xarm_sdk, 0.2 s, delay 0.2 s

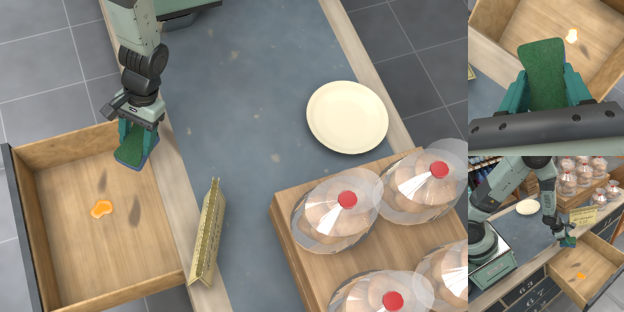R 410 -185 962, 34 -27 -90, -72 -69 -7, 49. Camera 909 -186 2013, -35 17 -92, 33 94 5
arm.set_servo_cartesian([409.5, -184.6, 962.1, -175.8, -25.3, -48.1])
arm.set_gripper_position(446)

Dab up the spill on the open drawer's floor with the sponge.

arm.set_servo_cartesian([412.4, -209.1, 958.2, -175.9, -25.3, -51.1])
arm.set_gripper_position(434)
